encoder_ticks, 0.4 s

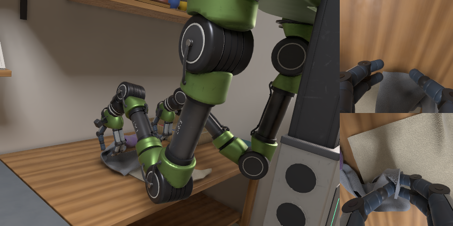R joints -18 1 128 -16 -79 -164, 518 -124 135, 21 -1 -98, -98 4 -21, 0, tips 0 -7 143, 12 9 145, -12 8 144. L joints -18 10 117 -16 -87 -160, 540 108 118, 3 0 -100, 99 12 3, 40, tips 0 29 145, 12 -28 146, -12 -28 146. Torso joints 588. Base. Camera -285 772 533, 63 -74 -23, -74 -66 13
1849,2060,3500,1869,1153,178,0,0,-7,143,12,9,145,-12,8,144,1847,2159,3375,1867,1056,226,40,0,29,145,12,-28,146,-12,-28,146,588,0,0,2048

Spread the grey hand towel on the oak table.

1861,2056,3491,1881,1160,173,0,0,11,132,12,-6,138,-12,-6,138,1794,2137,3362,1875,1076,230,44,0,30,145,12,-30,146,-12,-30,146,588,0,0,2048
